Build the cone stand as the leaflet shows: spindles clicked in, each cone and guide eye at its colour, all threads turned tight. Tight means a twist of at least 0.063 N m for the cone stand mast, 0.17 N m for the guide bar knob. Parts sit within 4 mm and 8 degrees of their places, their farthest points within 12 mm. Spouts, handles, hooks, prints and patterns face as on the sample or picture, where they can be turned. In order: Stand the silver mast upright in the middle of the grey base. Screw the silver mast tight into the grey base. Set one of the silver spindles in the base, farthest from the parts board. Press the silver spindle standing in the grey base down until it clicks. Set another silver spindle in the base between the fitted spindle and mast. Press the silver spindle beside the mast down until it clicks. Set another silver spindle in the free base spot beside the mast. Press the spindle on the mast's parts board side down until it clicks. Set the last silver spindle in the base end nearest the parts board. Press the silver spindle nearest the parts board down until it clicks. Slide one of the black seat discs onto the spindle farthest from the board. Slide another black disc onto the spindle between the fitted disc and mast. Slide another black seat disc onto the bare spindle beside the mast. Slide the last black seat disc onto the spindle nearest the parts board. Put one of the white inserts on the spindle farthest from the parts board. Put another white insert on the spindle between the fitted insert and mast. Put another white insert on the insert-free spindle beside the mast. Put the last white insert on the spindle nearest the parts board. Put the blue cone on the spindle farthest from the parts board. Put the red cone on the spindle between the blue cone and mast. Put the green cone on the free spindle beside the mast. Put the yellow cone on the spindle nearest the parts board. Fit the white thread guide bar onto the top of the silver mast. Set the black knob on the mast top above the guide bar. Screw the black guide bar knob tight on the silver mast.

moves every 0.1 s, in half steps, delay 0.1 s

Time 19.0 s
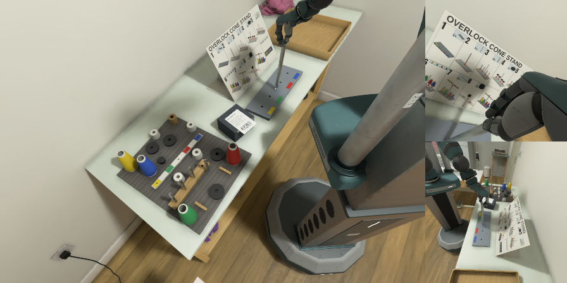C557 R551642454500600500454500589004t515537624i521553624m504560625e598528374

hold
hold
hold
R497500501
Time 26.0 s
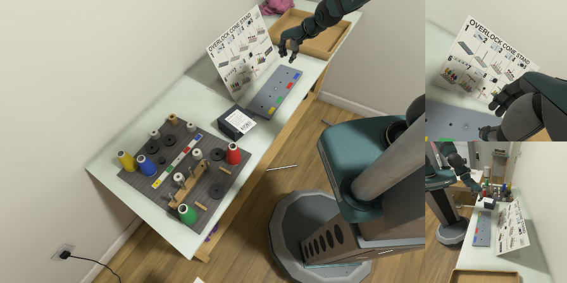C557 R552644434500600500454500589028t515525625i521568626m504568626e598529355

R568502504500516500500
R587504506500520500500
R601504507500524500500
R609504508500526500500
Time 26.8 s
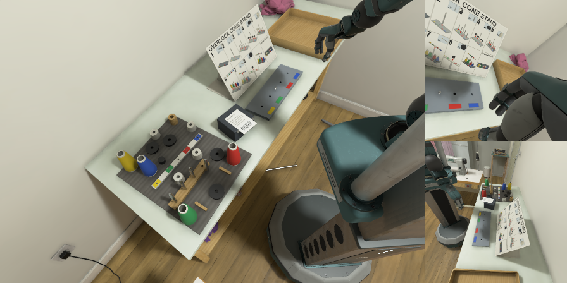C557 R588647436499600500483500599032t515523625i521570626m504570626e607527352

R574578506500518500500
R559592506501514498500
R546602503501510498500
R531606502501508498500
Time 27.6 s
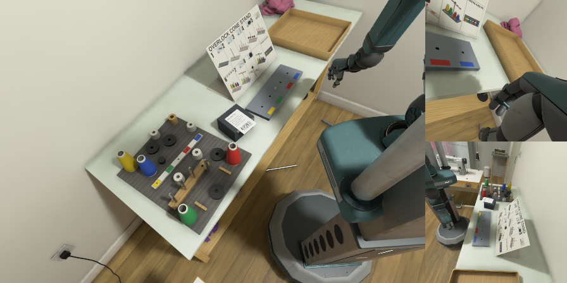C557 R608686437500600499501501600032t515523625i521570626m504570626e611547388

R494606498503498499500
R491606497503496499500
R487608495500496500500
R485606495500496500500
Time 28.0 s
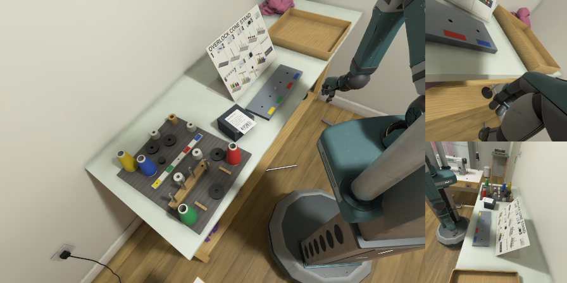C557 R607709437500600500500500600032t515523625i521570626m504570626e611569405

R484606497500496500500
R484606497500496500500
R484606497502496501500
R485604495502496501500
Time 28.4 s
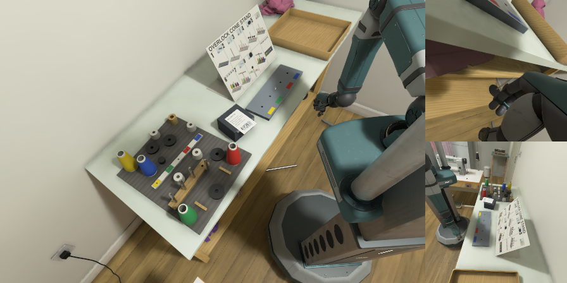C557 R603733436500600499497501600032t515523625i521570626m504570626e608592413

R487604495500496500500
R486604497500496500500
R486596497500496500500
R487586495500496500500
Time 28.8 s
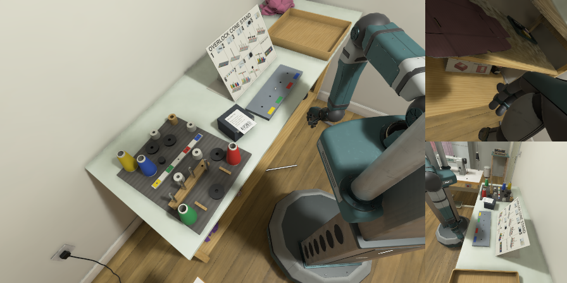C557 R601753436500600499494501600032t515523625i521570626m504570626e605615415

R489574496
R492560499502498501500
R496534501
R498512499
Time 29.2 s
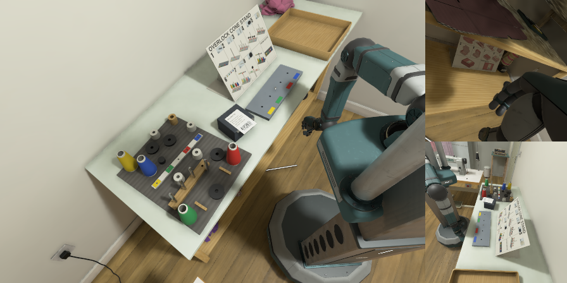C557 R598773435500600500492500600032t515523625i521570626m504570626e604632412

hold
hold
hold
R500502500
R500508500e500508500
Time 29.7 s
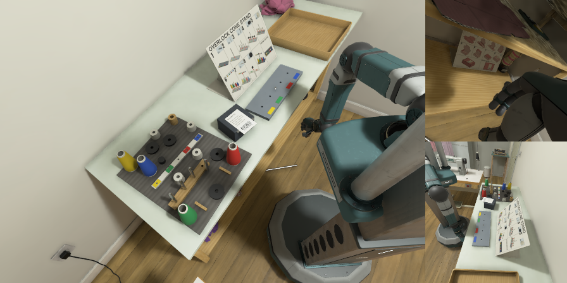C557 R598774435500600500491500600032t515523625i521570626m504570626e604634412

R500516500e500516500
R501522498e499522502
R500528500e499528502
R500534500e500534500
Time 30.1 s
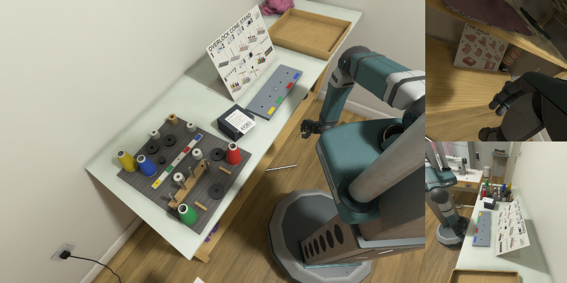C557 R598779435500600500491500600032t515523625i521570626m504570626e604637412

R500538500e500538500
R500546500e501546498
R500552500e501552498
R500550500e501550498
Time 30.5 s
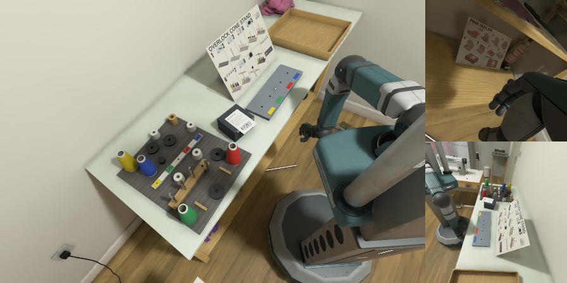C557 R598788435500600500491500600032t515523625i521570626m504570626e604646412

R500544500e500544500
R500544500e500544500
R500542500e500542500
R500540500e500540500
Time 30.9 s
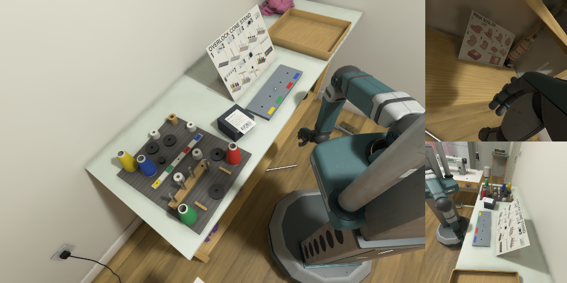C557 R598798435500600500491500600032t515523625i521570626m504570626e604656411

R500540500e500542500
R500544500e500544500
R500544500e500544500
R500540500e500540500
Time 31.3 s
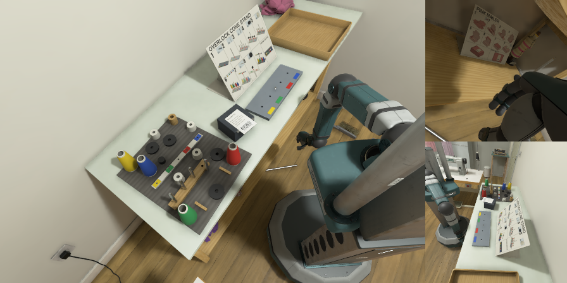C557 R598808435500600500491500600032t515523625i521570626m504570626e604666411

R500538500e500538500
R500538500e500538500
R500540500e500540500
R500538500e500538500
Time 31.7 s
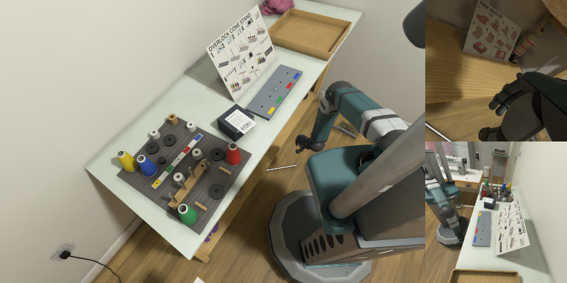C557 R598816435500600500491500600032t515523625i521570626m504570626e604674411

R500538500e500538500
R500538500e500538500
R500536500e499536502
R500540500e500540500
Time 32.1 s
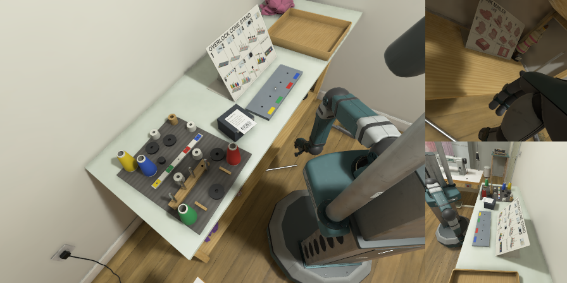C557 R598825435500600500491500600032t515523625i521570626m504570626e604683411

R500542500e500542500
R500544500e500544500
R500542500e500542500
R500538500e500538500
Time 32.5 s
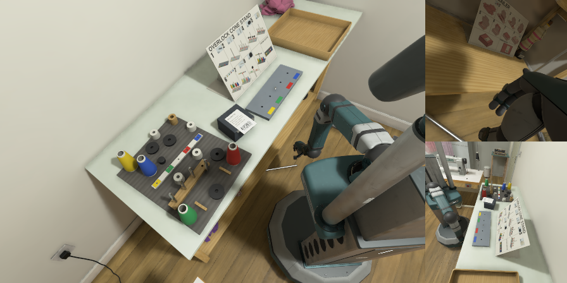C557 R598834435500600500491500600032t515523625i521570626m504570626e604692411

R500536500e500536500
R500538500e500538500
R500540500e500540500
R500540500e500538500
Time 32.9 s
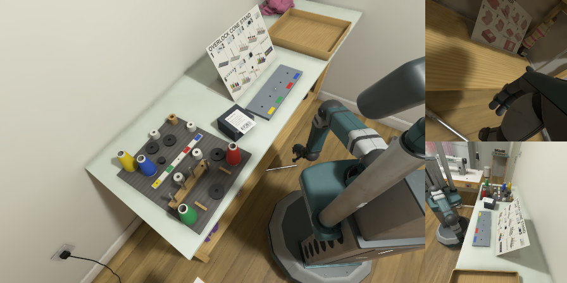C557 R598842435500600500491500600032t515523625i521570626m504570626e604700411

R500540500e500540500
R500540500e500540500
R500540500e500540500
R500538500e500538500
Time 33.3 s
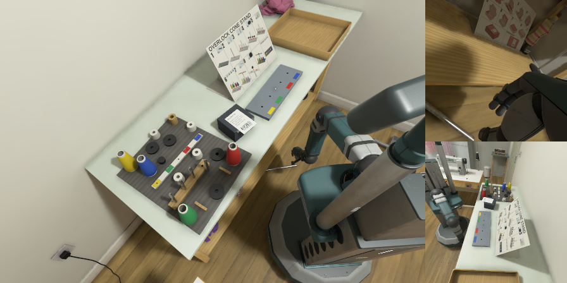C557 R598851435500600500491500600032t515523625i521570626m504570626e604709411

R500538500e500536500
R500536500e500536500
R500536500e500536500
R500536500e500536500
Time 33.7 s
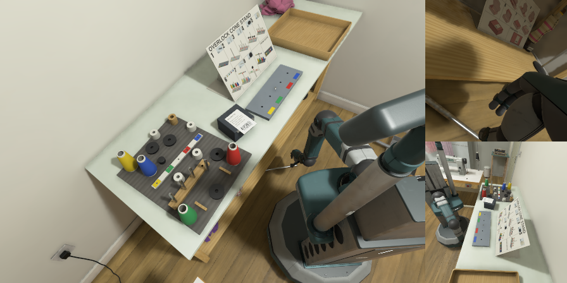C557 R598859435500600500491500600032t515523625i521570626m504570626e604718411

R500536500e500536500
R500534500e500534500
R500534500e500534500
R500534500e500534500
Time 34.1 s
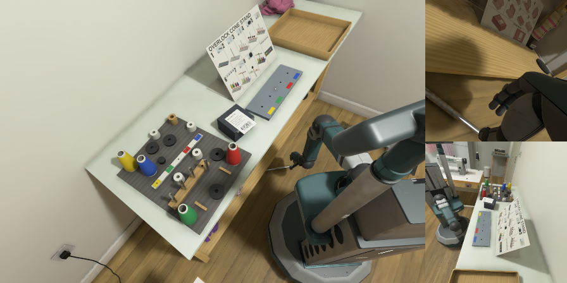C557 R598867435500600500491500600032t515523625i521570626m504570626e604725411

R500532500e499530502
R500524500e501524504
R500518500e501518504
R500510500
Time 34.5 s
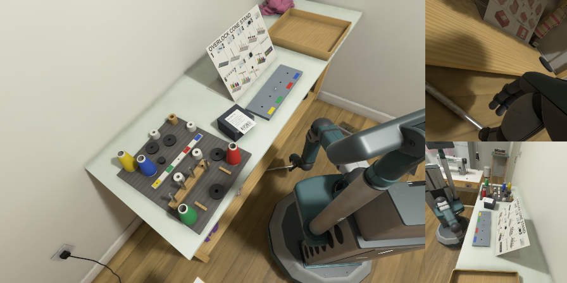C557 R598873435500600500491500600032t515523625i521570626m504570626e603732412

hold
R500502500
hold
hold
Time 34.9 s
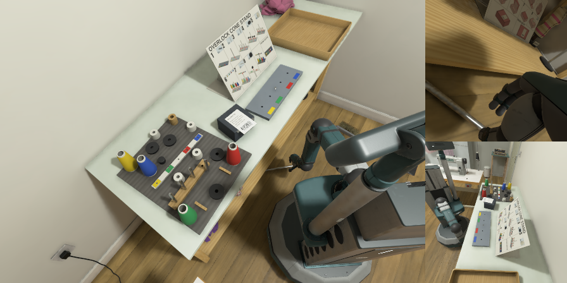C557 R598874435500600500491500600032t515523625i521570626m504570626e603733412

hold
R487510506499498502500
R474522514
R459534522499496504500
R446542528500496506500
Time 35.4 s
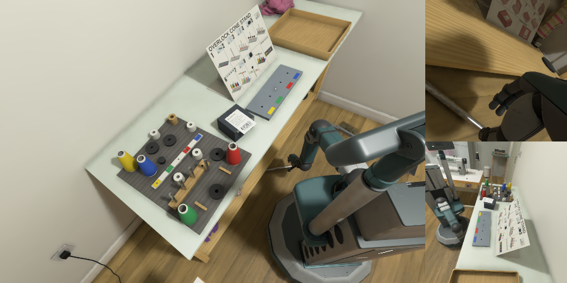C557 R595876436499600500490500600032t515523625i521570626m504570626e602736411

R440550528500496506500
R440554526500496506500
R452556517500498506500
R467556510501498504500
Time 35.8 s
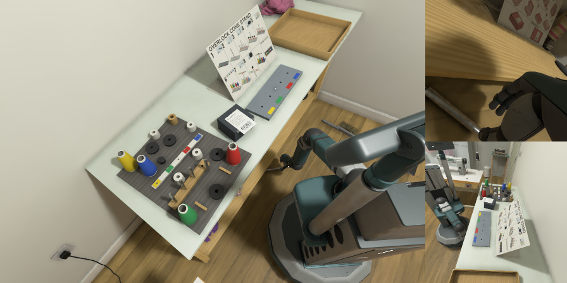C557 R583887442495600499487501599032t515523625i521570626m504570626e595747405

R480544504
R492522499
hold
hold
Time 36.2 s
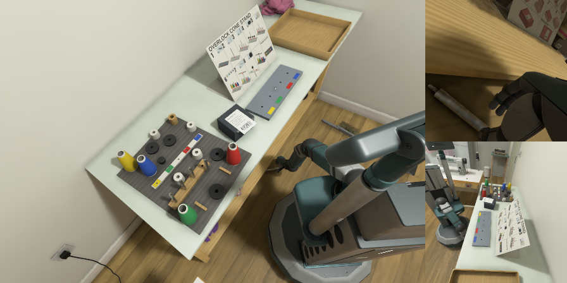C557 R578896444493600499486500599032t515523625i521570626m504570626e594757399

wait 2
R500498500
Re497496509
Re494496517
Re494496519
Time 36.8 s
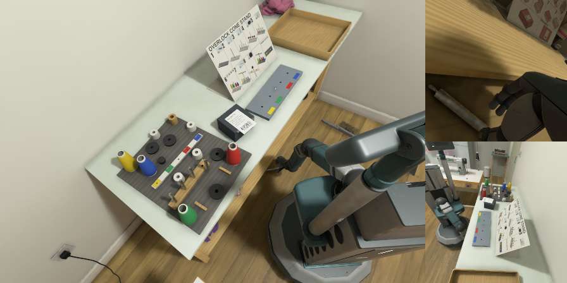C557 R578896444492600499486500599032t515523625i521570626m504570626e594757400

Re495494520
Re495496520
Re497498509
Re494498519
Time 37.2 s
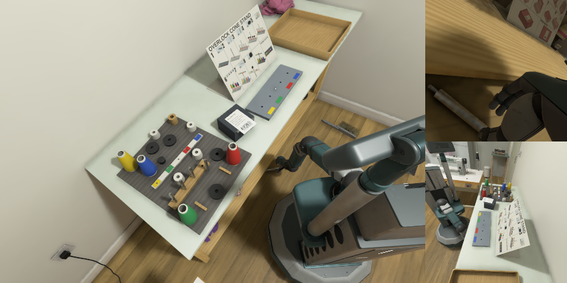C557 R578895444492600499486500599032t515523625i521570626m504570626e593756402

Re492496523
Re494496519
Re495496521
Re495498513
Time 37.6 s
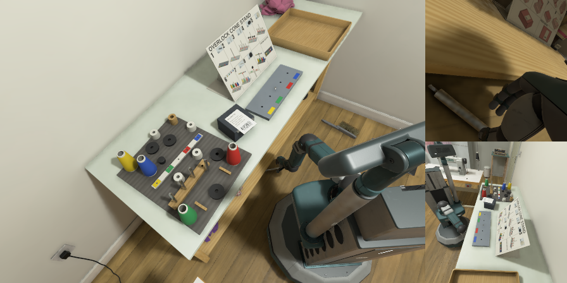C557 R578896444492600499486500599032t515523625i521570626m504570626e592756406

Re496500511
Re496500511
Re497500508
Re496498518
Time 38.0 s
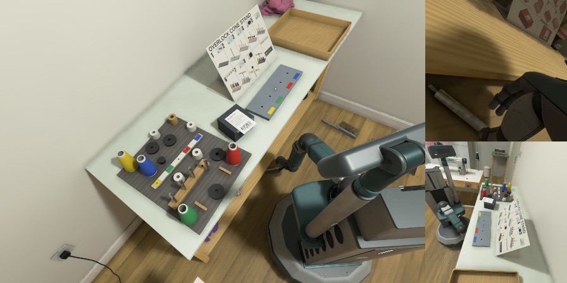C557 R578895444492600499486500599032t515523625i521570626m504570626e592756407

Re497498509
Re496498511
Re495500513
Re496498511
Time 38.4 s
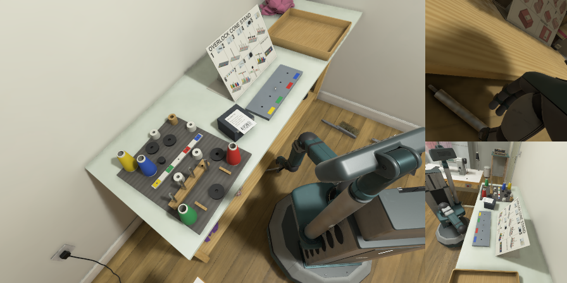C557 R578896444492600499486500599032t515523625i521570626m504570626e591756409

Re497498509
R499502502e498500506
Re499502504
hold
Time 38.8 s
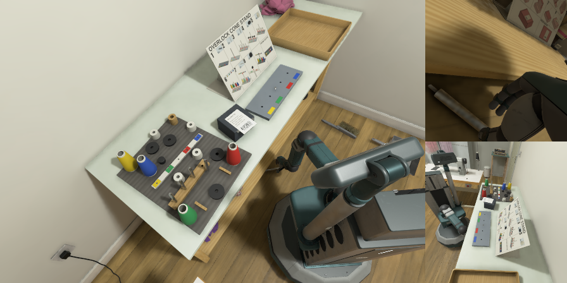C557 R578896444492600499486500599032t515523625i521570626m504570626e591756411

hold
hold
hold
hold
R500510500499502502500
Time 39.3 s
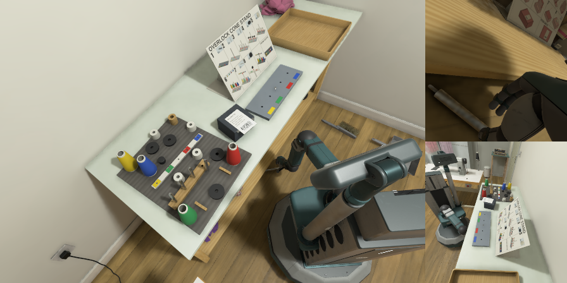C557 R578896444493600499486500599032t515523625i521570626m504570626e591756411

R499520502
R499526502
R499528502
R500528500
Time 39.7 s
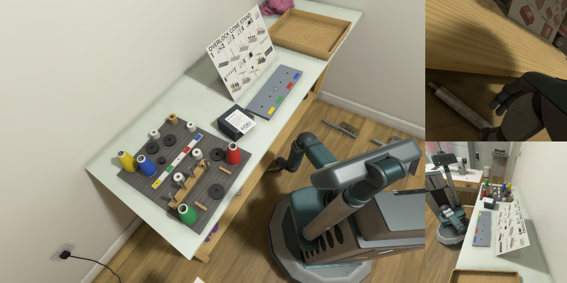C557 R578899444492600499487500599032t515523625i521570626m504570626e591759410

R501526503
R502524501
R500520500
R500510500
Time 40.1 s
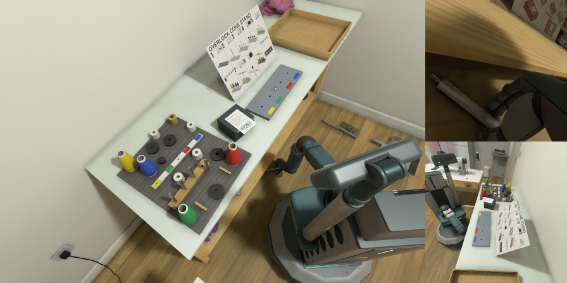C557 R578905444492600499487500599032t515523625i521570626m504570626e592765408

hold
Rt500506500i500494500m500496501
hold
Rt500506500i500494500
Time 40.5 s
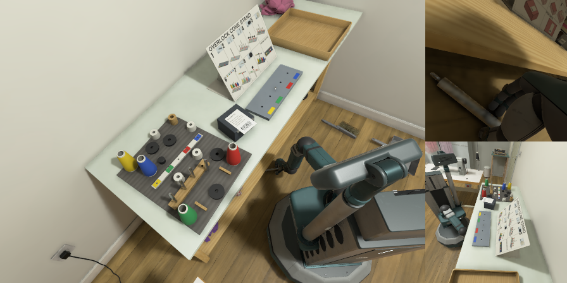C557 R578906445492600499487500599027t515526625i521568626m504568625e592766408

Rt500505500i500494500m500495500
Rt500505500i500494500m500494500
Rt500505500i500494500
Rt500500499m500494500
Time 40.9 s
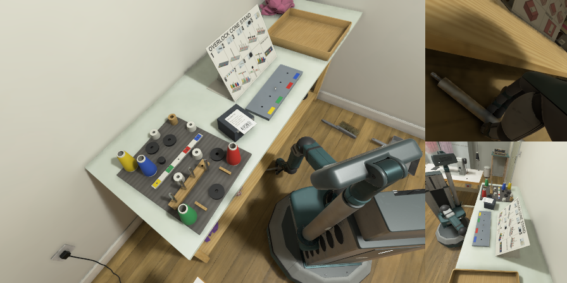C557 R578906445492600500487499599016t515531625i522561626m504565626e592766408

Rt500500499i500499499m500493499
hold
Rm500493499
Rt501500500
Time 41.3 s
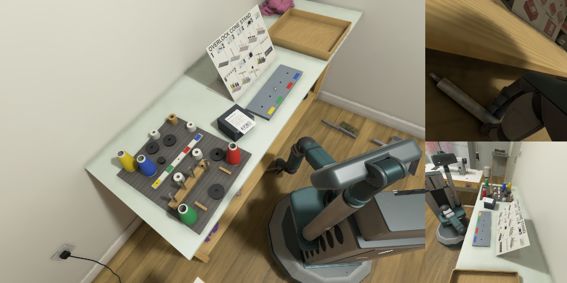C557 R578906445492600500487499599015t515531624i522560625m505561626e592766408

Rm500499500
Rt501505499i499497499m500499499
Rt500506499
Rm500498499
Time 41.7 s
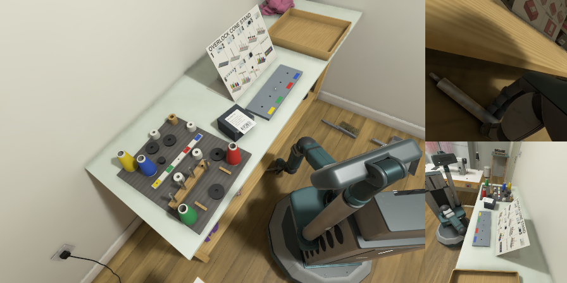C557 R578906445492600499487499599014t515531624i521560625m504561625e592766408

Rt500504499
Ri500497499
hold
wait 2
R513502498499500497500
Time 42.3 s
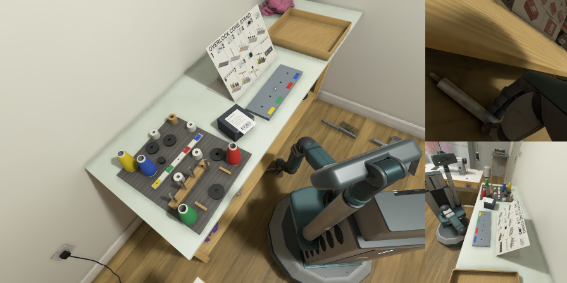C557 R578906445492600499487500599013t515532624i521560625m504561625e592766408

R527498501499500496500
R543498504501500492500
R556498509501500490500
R563498509501500490500
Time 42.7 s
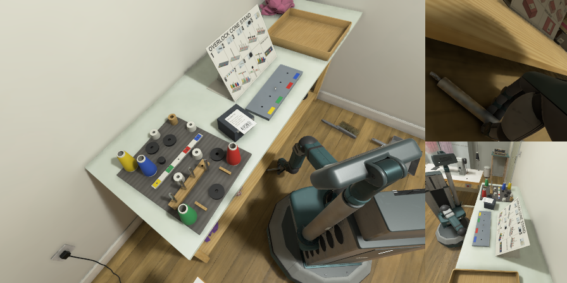C557 R583906445495600499487500599013t515531624i521559625m504560625e595766409

R561498508501500490500
R549500506501500492500
R536502506500500494500t500503499
R520502503t500501500i500499500m500499500
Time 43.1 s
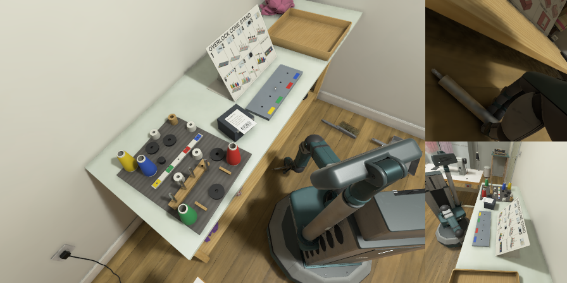C557 R595906447502600500487500599013t515531624i521559625m504560625e603765410

Rt500499500i500501500m500501500
Rt500497500i500504500m500504500
R502500501t500495500i500506500m500506500
Rt500494500i500508500m500508500
